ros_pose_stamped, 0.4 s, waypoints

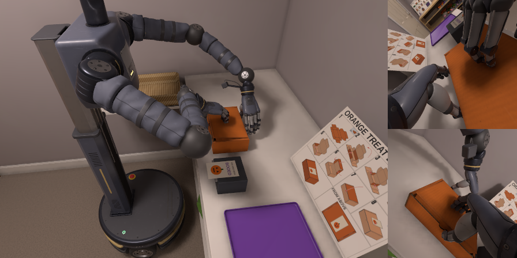R 447 -16 893, 14 4 -99, 95 28 15, 64, tips 15 8 125, 21 87 125, 4 88 125, -12 87 122, -27 89 109. L 591 -6 856, -1 0 -100, -6 100 0, 96, tips 16 7 124, 22 -106 124, 4 -107 125, -12 -107 122, -28 -105 102. Base. Camera 316 -847 1602, 3 74 -67, 100 -7 -3
right_pose: {position: {x: 0.4473, y: -0.0161, z: 0.8935}, orientation: {x: 0.598, y: 0.798, z: 0.060, w: 0.046}}
right_gripper: {position: 0.0643}
right_thumb: {thumb_x: 0.0147, thumb_y: 0.0082, thumb_z: 0.1246}
right_index: {index_x: 0.0211, index_y: 0.0870, index_z: 0.1254}
right_middle: {middle_x: 0.0037, middle_y: 0.0881, middle_z: 0.1250}
right_ring: {ring_x: -0.0123, ring_y: 0.0866, ring_z: 0.1216}
right_little: {little_x: -0.0272, little_y: 0.0889, little_z: 0.1091}
left_pose: {position: {x: 0.5913, y: -0.0057, z: 0.8556}, orientation: {x: 0.032, y: -0.999, z: 0.000, w: 0.004}}
left_gripper: {position: 0.0960}
left_thumb: {thumb_x: 0.0160, thumb_y: 0.0073, thumb_z: 0.1236}
left_index: {index_x: 0.0219, index_y: -0.1058, index_z: 0.1237}
left_middle: {middle_x: 0.0044, middle_y: -0.1067, middle_z: 0.1250}
left_ring: {ring_x: -0.0123, ring_y: -0.1073, ring_z: 0.1218}
left_little: {little_x: -0.0279, little_y: -0.1045, little_z: 0.1017}
base: {forward: 0.0000, left: 0.0000, turn_left: 0.000}

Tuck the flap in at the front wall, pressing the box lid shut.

right_pose: {position: {x: 0.4443, y: -0.0158, z: 0.8840}, orientation: {x: 0.600, y: 0.799, z: 0.029, w: 0.022}}
right_gripper: {position: 0.0637}
right_thumb: {thumb_x: 0.0147, thumb_y: 0.0076, thumb_z: 0.1246}
right_index: {index_x: 0.0212, index_y: 0.0868, index_z: 0.1255}
right_middle: {middle_x: 0.0046, middle_y: 0.0852, middle_z: 0.1260}
right_ring: {ring_x: -0.0122, ring_y: 0.0864, ring_z: 0.1216}
right_little: {little_x: -0.0279, little_y: 0.0882, little_z: 0.1091}
left_pose: {position: {x: 0.5915, y: -0.0057, z: 0.8558}, orientation: {x: 0.033, y: -0.999, z: 0.000, w: 0.004}}
left_thumb: {thumb_x: 0.0161, thumb_y: 0.0080, thumb_z: 0.1228}
left_index: {index_x: 0.0207, index_y: -0.1044, index_z: 0.1242}
left_middle: {middle_x: 0.0045, middle_y: -0.1065, middle_z: 0.1250}
left_ring: {ring_x: -0.0122, ring_y: -0.1071, ring_z: 0.1218}
left_little: {little_x: -0.0278, little_y: -0.1047, little_z: 0.1022}
base: {forward: 0.0001, left: 0.0000, turn_left: 0.000}
